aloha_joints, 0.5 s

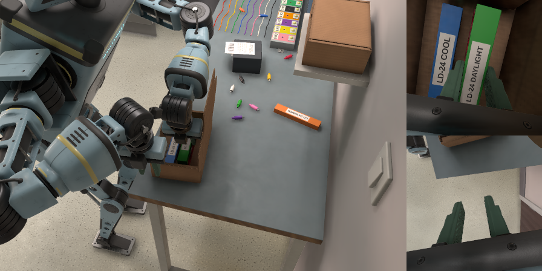R joints 128 81 -91 137 100 -89 -34, 347 -313 981, 5 11 -99, 100 3 6, 30. L joints 117 -15 -104 79 -89 95 6, 393 -98 861, 4 32 -95, 100 2 5, 29. Torso joints 404. Base. Camera 588 -846 1760, -13 65 -75, 98 19 0
[2.038, -0.269, -1.811, 1.384, -1.545, 1.665, 0.103, 0.27, 2.240, 1.410, -1.585, 2.400, 1.742, -1.552, -0.601, 0.27, 0.404, 0.000, 0.000, 0.000]

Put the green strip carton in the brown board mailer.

[2.001, -0.271, -1.843, 1.374, -1.576, 1.628, 0.104, 0.41, 2.240, 1.410, -1.585, 2.399, 1.742, -1.552, -0.602, 0.27, 0.405, 0.000, 0.000, 0.000]
